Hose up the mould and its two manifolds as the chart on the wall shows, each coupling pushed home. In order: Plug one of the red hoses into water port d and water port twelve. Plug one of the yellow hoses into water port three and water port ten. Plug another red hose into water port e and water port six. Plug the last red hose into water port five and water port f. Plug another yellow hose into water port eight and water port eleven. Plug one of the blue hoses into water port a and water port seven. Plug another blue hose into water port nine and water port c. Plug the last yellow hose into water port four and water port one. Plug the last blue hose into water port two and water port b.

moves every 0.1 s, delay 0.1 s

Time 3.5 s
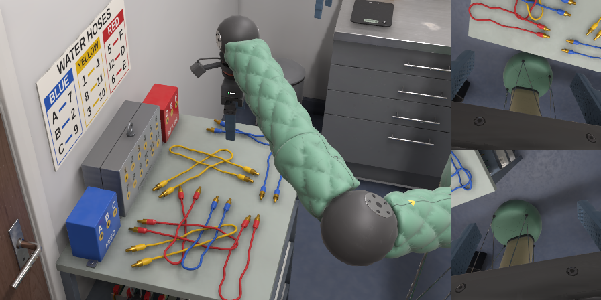C539 R580720695495599490540511591110e707667726 L510709534500600499520500598110e558674419

R508508506496507501500e506512505
R508508505496507501500
R508509504495507501500
R507510504495507501500
R506511503494507501500e503521507
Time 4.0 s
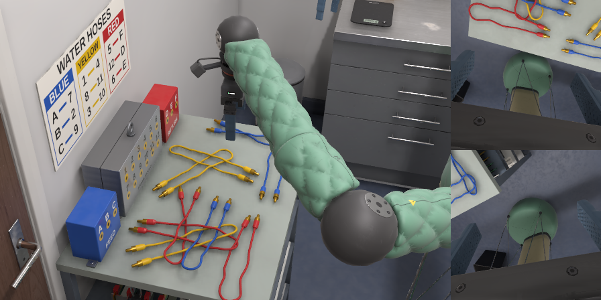C539 R584726699491598482552521583110e714676730 L510710534500600500520500598110e558674419

R506512501494508500500e502524508
R505513499494507500500e500526509
R503513498494507500500e499527509
R502514496494507500500e497529509
R501514494493506500500e497531509
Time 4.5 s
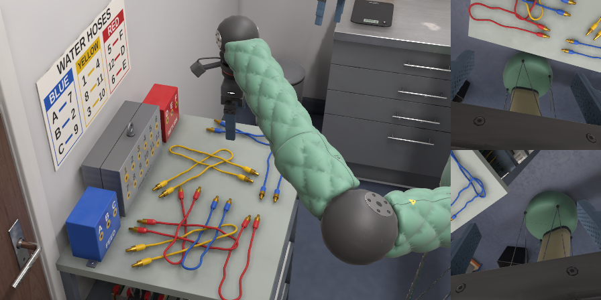C539 R586734699487595472563530572110e718689733 L510710535500600499520500598110e558673419

R500514492493506500500e494532509
R498514490493505500500e491536510
R496514488493505499500e487537510
R495514486493505499500e484538509
R493514484493504499500e482539509
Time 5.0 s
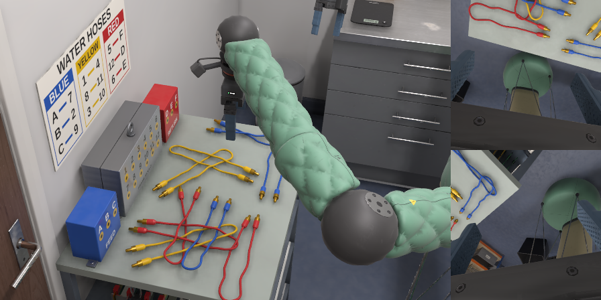C539 R584742695484591461570538560110e717703736 L510710535500600499520501598110e558674419

R492512483494504499500e480540509
R491512482494503498500e476538508
R489511481494502498500e475536508
R488513480495502498500
R486511480496502498500
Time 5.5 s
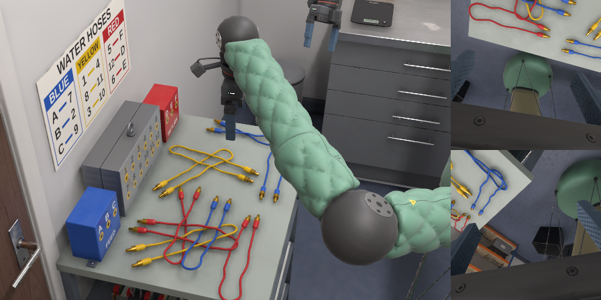C539 R578750686485586452575542551110e710718740 L510710534500600499520501598110e558674419

R485511480e469532504 Le496501505
R484511479498500498500e466527504
R482510477e464524503
R479511475500499498500e458525502
R479509477501499498500e460521501
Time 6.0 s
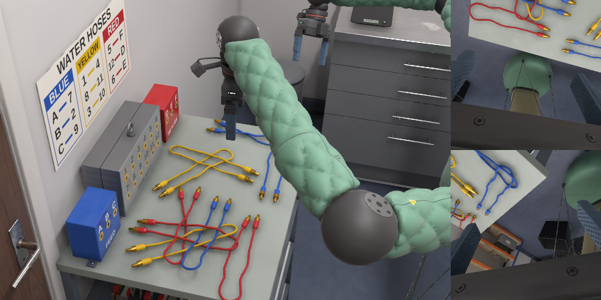C539 R569756675487585448576542549110e697731742 L510710534500600499520501598110e558674419

R480507478501499498500e460516499
R481506476502499499500e460513498
R481505475503499499500e459509497
R482504475503498499500e459507496
R481503474504498499500e457504495
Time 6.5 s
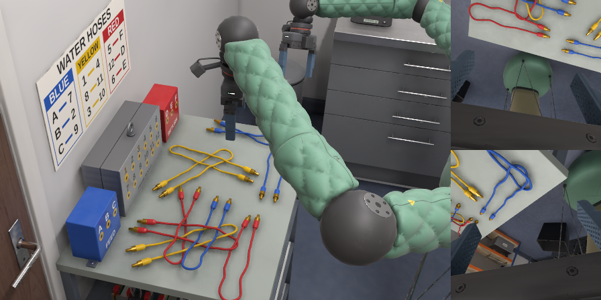C539 R558761663491587451577537552110e678738741 L510709534500600499520501598110e558674419

R482502475505498499500e458502494
R483500475505498499500e458497493
R483499475505498499500e460493493
R484499475506499500500e460495491
R484497476506499500500e462492491
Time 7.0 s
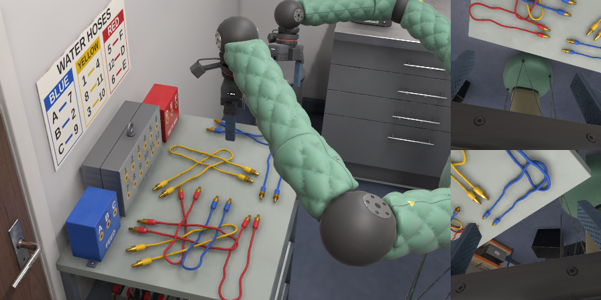C539 R548762650495591459575531558110e658736739 L510710534500600499520501598110e558674419

R485498477506499500500e461489489
R486497478507499500500e463488489
R487496479507499500500e465484488 Le495502505
R488496480507499501500e467483488
R489495481508499501500e468482487 Le495502505
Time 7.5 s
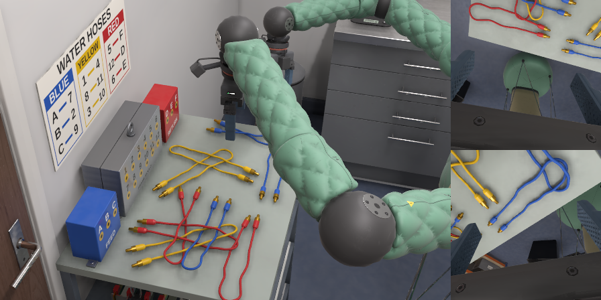C539 R539762639496595470574523563110e641729734 L510710534500600499520501598110e558674419

R490495483508499501500e470482487
R490494484508499501500e473482488
R490494485508500501500e472482486
R491495486507500501500e475481486
R491493488507500502500e478479487
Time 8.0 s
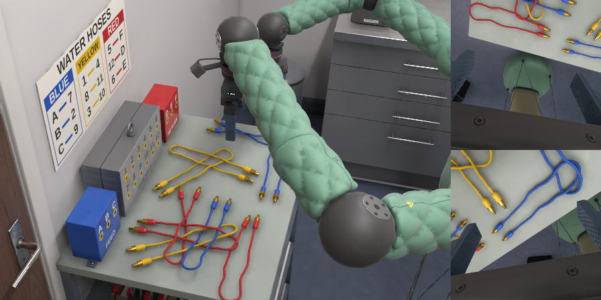C539 R533760631495599484573514566110e627719728 L510710534500600499520501598110e558674419

R493494490507500502500e479483487
R493493491507500502500e480483487
R494495492507500502500e481482486
R494494493507501502500e483483487
R494493494506501502500e484484487
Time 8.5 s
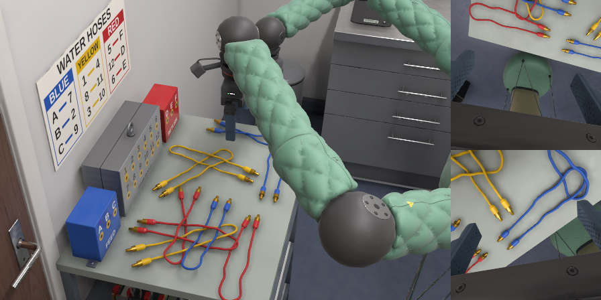C539 R529758626492600496573509568110e618707722 L510710534500600499520500598110e558674419

R495494495506500502500e486484488
R496494496506500502500e487485488
R497494496505501502500e488488489
R497494497504501501500e489489490
R497494498504500501500e490489490
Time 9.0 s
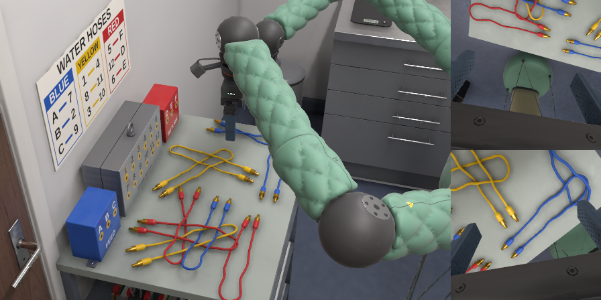C539 R526755624489599508574503567110e613698717 L510710534500600500520500598110e558674419

R498495498504500502500e490491490
R498496498504501502500e491494492
R499496499503501501500e492495493
R499497499502500501500e493497494
R499496499e494498495
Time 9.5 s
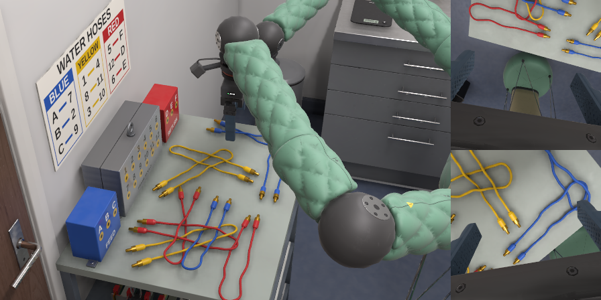C539 R524753623487598514574500567110e611692714 L510710534500600500520500598110e558674419

R500497499501500500500e494498495
hold
hold
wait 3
R503498500
hold
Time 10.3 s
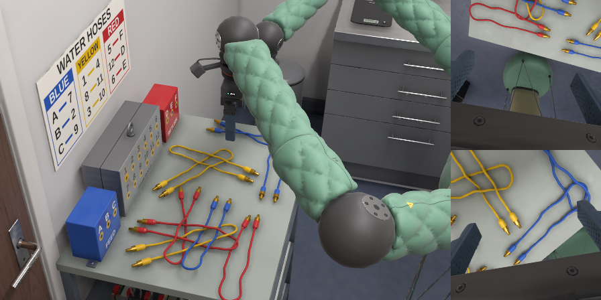C539 R524753623487598515574500567110e611690713 L510710534500600500520500598110e558674419

hold
R501498500
hold
R501499499500500501497 L502499499500500500497
R498501495501502501500 L506500497502500500500
R494504490501504501489 L513502493504501501490
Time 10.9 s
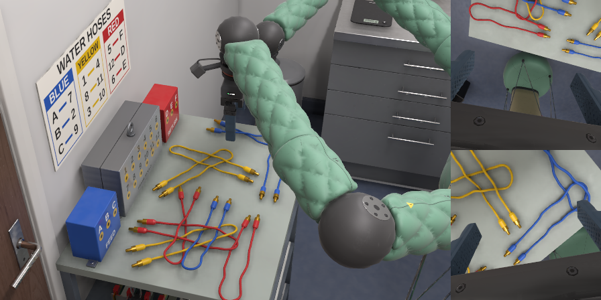C539 R524753623486598515574500567110e611690713 L510710534500600500520500598110e558674419

R487509481502507502500 L523506485508501502500e512515473
R481515473503511502488 L533509478512501502490e521521460
R476519464504514503500 L541511472515501501500e529530449
R472521460505516503489 L547513469517502501493e537538443
R470524458506516503500 L546513471517502502500e540539447
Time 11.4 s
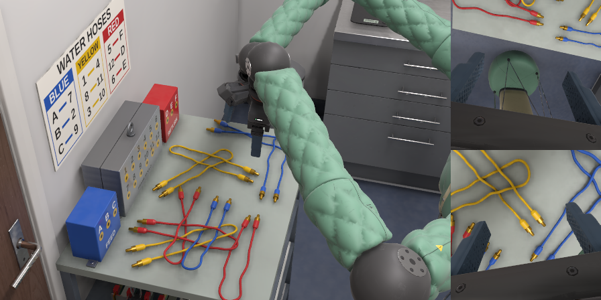C539 R514761609486596523586500551077e597689701 L526715524497598520522481596083e568683400

R470524459506516503489 L540511476514501501497e538534456
R470523461505517503500 L530507484510500500500
R470525461505517503488e457514439 L520503491507500500500
R471524461506516502500e460515436 L510500498
R471524460506517502491e462520433 L505499500
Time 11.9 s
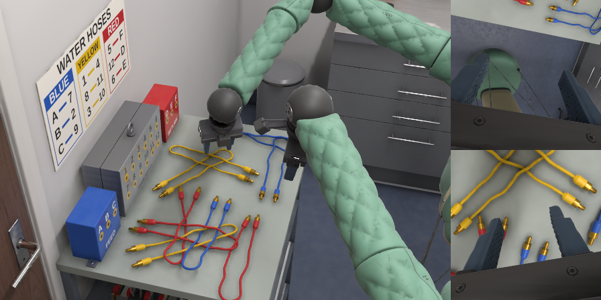C539 R497774587492593537598500522053e573693673 L541719514496592539524463590080e587698379

R473524464505516502500e469524439
R477525469505513501496e475525444
R483524479504510501500e481525455
R489521489502507501500e487522469
R495515499501504501500
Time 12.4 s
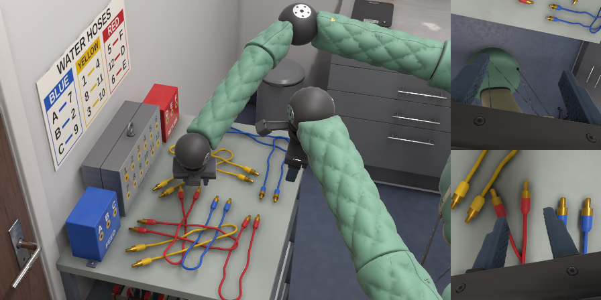C539 R484789570501589546600500497040e558702644 L542720513496592539524463590080e588698378

R500510503
R501505504
hold
hold
hold
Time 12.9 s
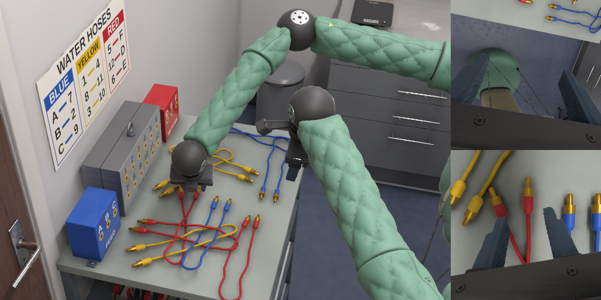C539 R483793571502588547600501495040e557706641 L542720513496592539524463590080e588698378

hold
hold
L502498502
R501498502 L503497503
R501498502
hold
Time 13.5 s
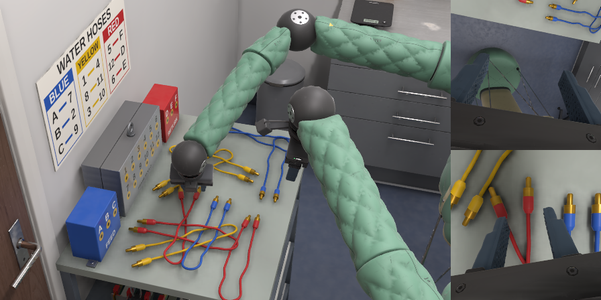C539 R483793571502588547600501495040e557706642 L542720514496592539524463590080e587698378

hold
R502507505500500500496
R503516510500500500492
R503524514
R503526515
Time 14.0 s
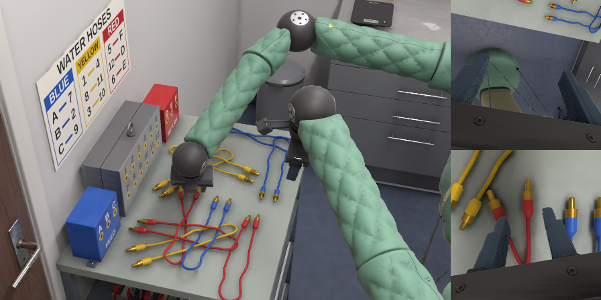C539 R483796573502588547600500495032e557708643 L542719514496592539524463590080e587698378

R503521513e498516500
R502512508e498511497
R502504503e498507495
R502501501
hold
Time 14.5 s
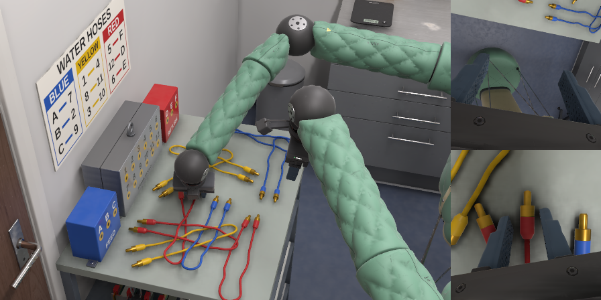C539 R484806578502588547600500495032e557713646 L542719514496592539524463590080e588698378

R501499501500500500468
hold
hold
hold
hold
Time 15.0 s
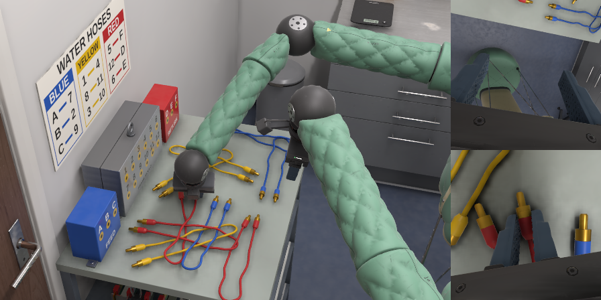C539 R484806578502588547600500495015e557712646 L542719514496592539524463590080e587698378

hold
hold
hold
R501498500
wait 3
R502494501
R502487501
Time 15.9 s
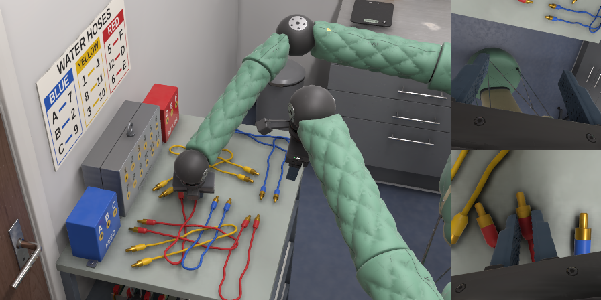C539 R484806578502588547600500495015e557712646 L542719514496592539524463590080e587698378

R501474500
R501463499500499500500
R500450498501496500500e501477493
R498440496502492499500e503469491
R495430492504485500500e504464488
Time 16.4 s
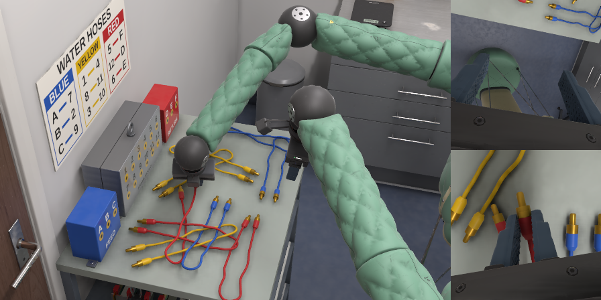C539 R484791578501588547600500498015e559704647 L542719514496592539524463590080e587698378

R493428489505480501500e505463486
R491425486506476501500e507460484
R491426486507475501500e508462484
R491425486506476502500e510463486
R492426487505478503500e511465489 L501499502
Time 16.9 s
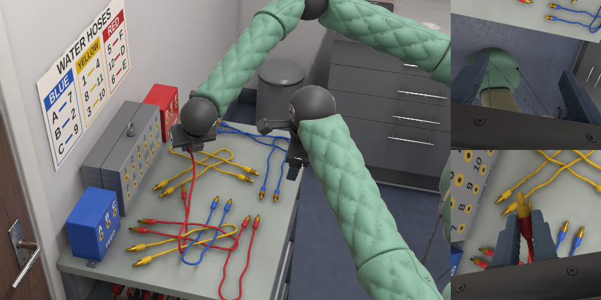C539 R479753571481583552594500535015e564681643 L542719514496592539524463590080e587698378

R492425488505479503500e512468491 L497502503499499498500
R493425488504480503500e512470491 L492507504497499496500
R493424489504481504500e513472492 L483515506495497492500
R494427490503483504500e512475492 L476521508494495489503
R495425490502485503500e512477490 L468528510493494485500
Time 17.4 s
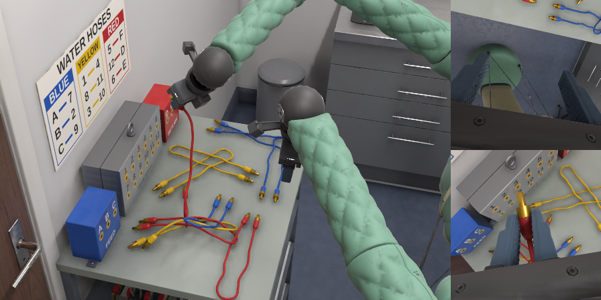C539 R475717564459578548576500565015e573660641 L539722515500593537521464591080e583697382

R496427493502488502500e510479488 L464531512492493483504
R498429495502492502500e508482485 L463533512492492482500
R500432497501495502500e507483483 L463532513493491481500
R502435498e506485481 L464531513494491481500
R503439500e505486478 L464531514495490481500
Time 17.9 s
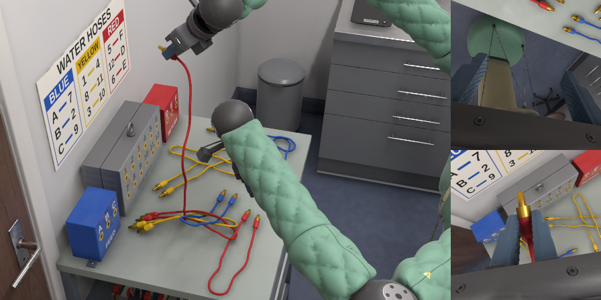C539 R472676560446573541559500580015e581647637 L519740521528593525497475597084e565697397

R503454501500500500500 L464530514497490480500
R503472501 L463530514498490480503
R501498501 L462530515499489480500e468523540
R501518501 L461531516500488479505e469526542
R501535502 L461530517501488479500e471530543
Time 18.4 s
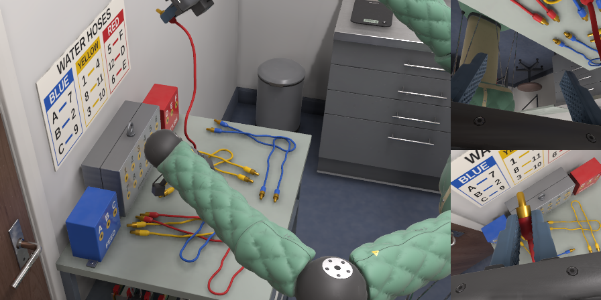C539 R472657559445573540559500581015e585641632 L498757528556578528472487595087e549705416

R502541502 L463528516502488481500
R503540501e486519504 L466525515502488482500
R503533500e487516501 L472520512503490485500
R504522500e489514499 L481514509503493490500
R503513500 L489507506502495494500
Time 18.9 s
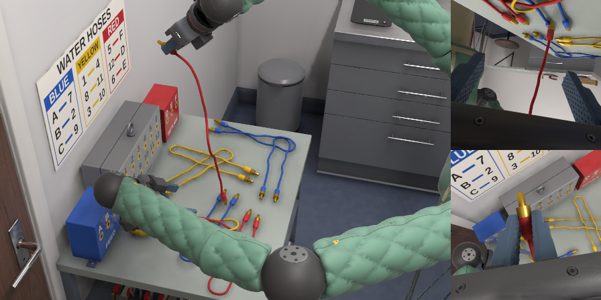C539 R472678560445573540559500581015e581647637 L478772536572553543450498586089e537720434

R503505501 L496502503
L500499502
L501498501500500500500
hold
hold
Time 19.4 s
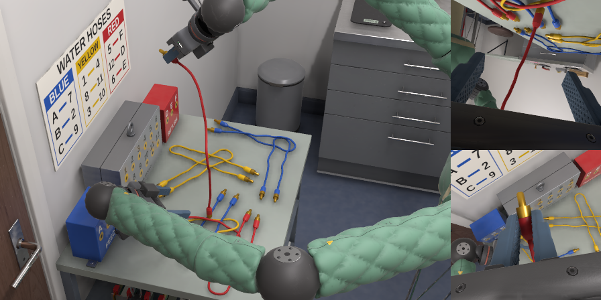C539 R472681560445573540559500581015e581648638 L475775537573549548446500584089e536723437

hold
hold
hold
hold
L501498500
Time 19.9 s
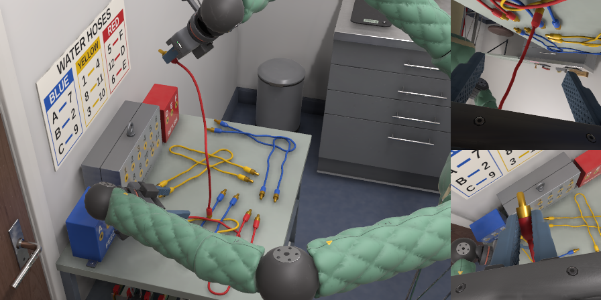C539 R472682560445573540559500581015e580648638 L475775537574548548446500584089e536723437

L501498500
hold
L502498501500500500494
L504501503
L506507505501500500475
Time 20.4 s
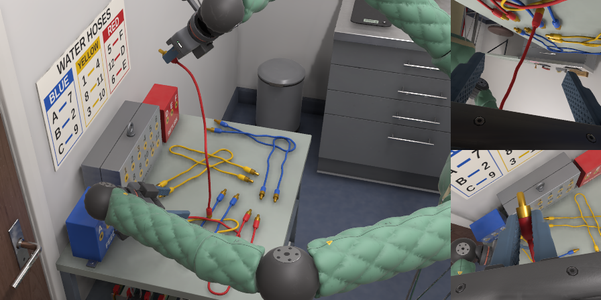C539 R472682560445573540559500581015e580648638 L475775537574548548446500584089e536723437

L510516510503500501500
L516525515505500501482
L520530518506500500500e498524507
L521532519506500500494
L522528520505499500500
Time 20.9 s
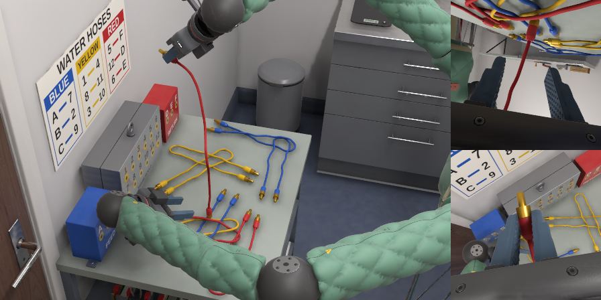C539 R472682560445573540559500581015e580648638 L479783542573546550446495584046e536730436

L522522519503499500500
L522516517
L522512516
L518508513e498507507
L513505509e497505508
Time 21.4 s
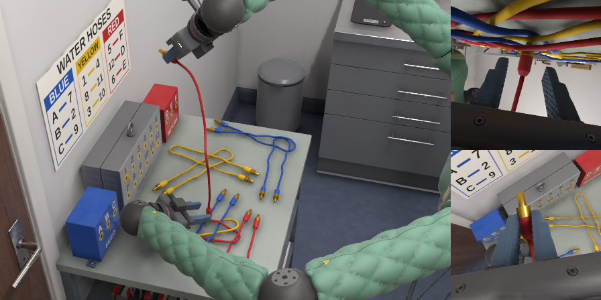C539 R472682560445573540559500581015e580648638 L490797551573543553445490583040e537737435

L507502505
L503500502
hold
L501498500500500500460
hold
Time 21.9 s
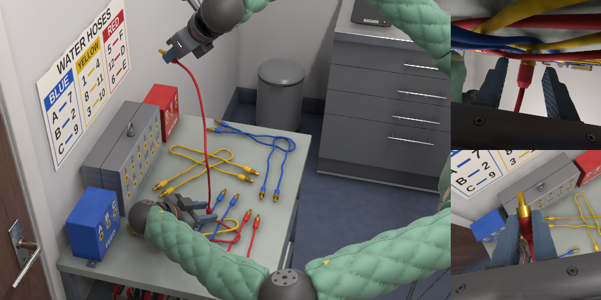C539 R472682560445573540559500581015e580648638 L495799554573543553445490583040e537738435

hold
hold
hold
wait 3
R504503506499500500500
R506509514498499500500
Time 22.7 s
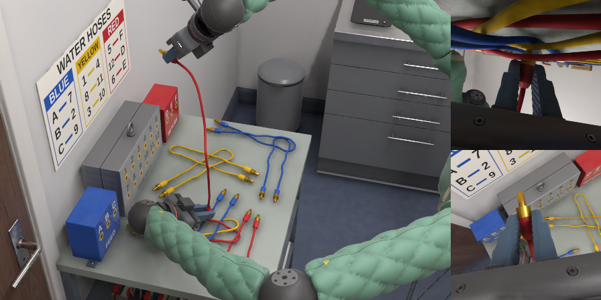C539 R472682560445573540559500581015e580648638 L495799554573543553445490583015e537738435

R509518526497498500500e498513528
R512526535497497500500e502517539 L502498501500500501500
R516533544496496500500e505523550 L501493499499501502500
R518538548495496500500e509528556 L500486496498502504500
R518540552494496500500e512531558 L498475496497504509500
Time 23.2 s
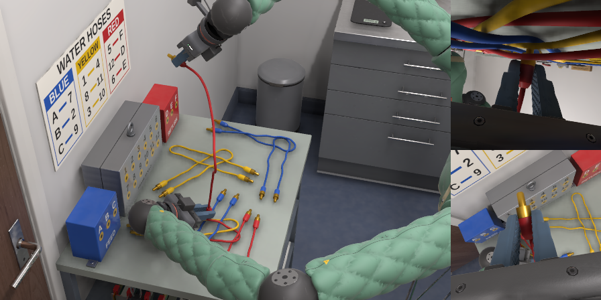C539 R477693574443575534555504583015e584653658 L495799554573544553446489583015e537737435

R519540551494496500500e515533556 L496468500495506514500
R519540551494495499500e517535555 L493461510493508519500
R519540551495495499500e520535552 L492460521492509524500
R517541551495496499500e522537549 L491466534493509528500
R515543550495495500500e523541547 L489472543494510530500
